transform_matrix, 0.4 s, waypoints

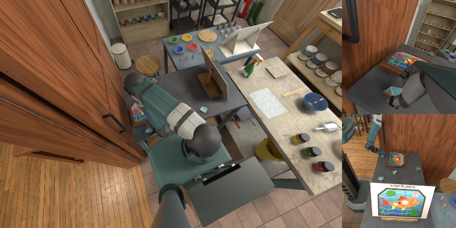R 369 176 34, 3 42 -91, 100 -8 0, 31, tips 15 15 125, 15 78 125, 6 43 74. Base. Camera -3 148 986, 40 -17 -90, -40 -92 0
matrix: 0.074 0.997 0.035 0.369 0.904 -0.082 0.419 0.176 0.421 0.001 -0.907 0.034; gripper: 0.031; thumb: 0.015 0.015 0.125; index: 0.015 0.078 0.125; middle: 0.006 0.043 0.074
base: 0.000 0.000 0.000

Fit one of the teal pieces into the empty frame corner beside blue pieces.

matrix: 0.079 0.996 0.040 0.370 0.900 -0.088 0.427 0.176 0.429 0.002 -0.903 0.032; gripper: 0.030; thumb: 0.015 0.017 0.125; index: 0.015 0.076 0.125
